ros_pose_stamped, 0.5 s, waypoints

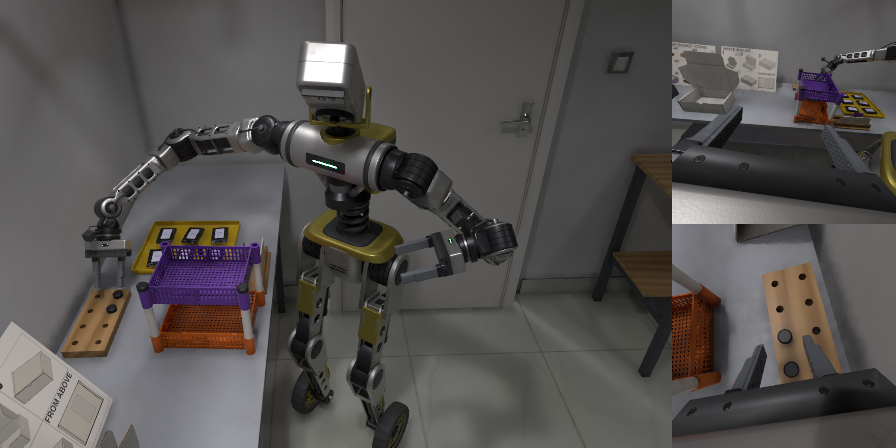R 498 -466 95, 48 33 -82, 57 -82 0, 51. L 274 310 345, 56 -79 -27, -83 -54 -14, 110. Base. Camera 1125 688 1070, -70 -45 -56, -54 84 -1
right_pose: {position: {x: 0.4977, y: -0.4664, z: 0.0954}, orientation: {x: -0.909, y: -0.286, z: -0.290, w: 0.089}}
right_gripper: {position: 0.0514}
left_pose: {position: {x: 0.2740, y: 0.3099, z: 0.3449}, orientation: {x: 0.677, y: -0.418, z: 0.557, w: 0.237}}
left_gripper: {position: 0.1100}
base: {forward: 0.0000, left: 0.0000, turn_left: 0.000}

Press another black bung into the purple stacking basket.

right_pose: {position: {x: 0.5237, y: -0.4474, z: 0.0403}, orientation: {x: -0.909, y: -0.286, z: -0.290, w: 0.090}}
left_pose: {position: {x: 0.2744, y: 0.3100, z: 0.3447}, orientation: {x: 0.677, y: -0.418, z: 0.557, w: 0.238}}
